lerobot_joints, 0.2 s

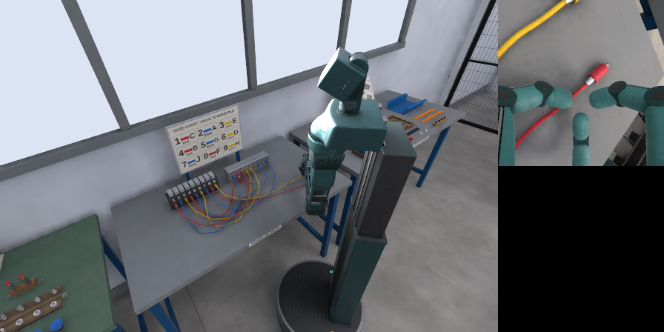R joints 82 6 109 8 -80 111, 85 -427 29, -44 -34 -83, -86 43 28, 21, tips 0 -19 136, 16 9 136, -16 9 136. Torso joints 717. Base. Camera 143 743 1030, 23 -75 -62, -97 -23 -8
{"j1.pos": 81.8, "j2.pos": 5.5, "j3.pos": 108.6, "j4.pos": 8.0, "j5.pos": -79.6, "j6.pos": 110.8, "grip.pos": 14, "thumb_x.pos": 0.0, "thumb_y.pos": -19.3, "thumb_z.pos": 136.5, "index_x.pos": 16.1, "index_y.pos": 9.3, "index_z.pos": 136.4, "middle_x.pos": -16.4, "middle_y.pos": 9.5, "middle_z.pos": 136.4, "t1.pos": 717.5, "forward.pos": 0.0, "left.pos": 0.0, "turn_left.pos": 0.0}

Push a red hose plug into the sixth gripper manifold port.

{"j1.pos": 83.6, "j2.pos": 6.4, "j3.pos": 106.8, "j4.pos": 9.1, "j5.pos": -78.8, "j6.pos": 109.0, "grip.pos": 15, "thumb_x.pos": 0.0, "thumb_y.pos": -19.6, "thumb_z.pos": 136.5, "index_x.pos": 16.5, "index_y.pos": 9.2, "index_z.pos": 136.5, "middle_x.pos": -16.0, "middle_y.pos": 9.9, "middle_z.pos": 136.5, "t1.pos": 717.5, "forward.pos": 0.1, "left.pos": 0.0, "turn_left.pos": 0.0}
